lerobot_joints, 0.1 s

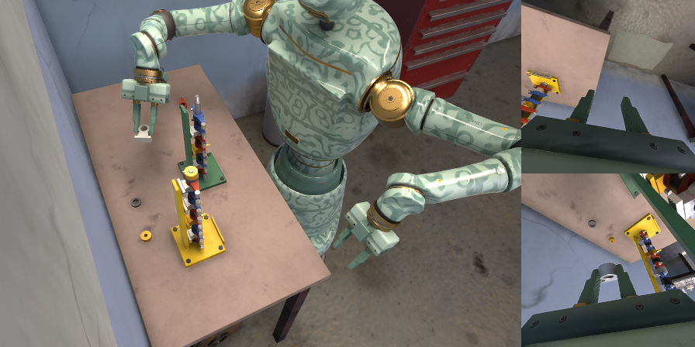R joints 79 50 -51 114 101 -93 42, 571 -173 255, 45 40 -80, -67 74 -1, 28. L joints 62 107 -53 136 103 -65 42, 405 400 206, 42 -9 -90, 21 98 0, 48. Torso joints 225. Base. Camera 869 511 1018, -46 -40 -80, -74 67 8
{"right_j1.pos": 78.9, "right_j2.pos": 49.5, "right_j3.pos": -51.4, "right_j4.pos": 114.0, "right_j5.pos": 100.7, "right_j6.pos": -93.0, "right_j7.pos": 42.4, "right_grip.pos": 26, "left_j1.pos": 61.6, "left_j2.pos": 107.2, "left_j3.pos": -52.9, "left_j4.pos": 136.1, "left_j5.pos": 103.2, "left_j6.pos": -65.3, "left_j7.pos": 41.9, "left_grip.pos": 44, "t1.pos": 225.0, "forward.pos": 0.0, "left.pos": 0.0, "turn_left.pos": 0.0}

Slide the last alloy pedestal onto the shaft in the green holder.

{"right_j1.pos": 84.8, "right_j2.pos": 48.8, "right_j3.pos": -55.0, "right_j4.pos": 117.7, "right_j5.pos": 100.6, "right_j6.pos": -98.8, "right_j7.pos": 59.8, "right_grip.pos": 1, "left_j1.pos": 61.6, "left_j2.pos": 107.2, "left_j3.pos": -52.9, "left_j4.pos": 136.1, "left_j5.pos": 103.2, "left_j6.pos": -65.3, "left_j7.pos": 41.9, "left_grip.pos": 44, "t1.pos": 225.0, "forward.pos": 0.0, "left.pos": 0.1, "turn_left.pos": 0.0}
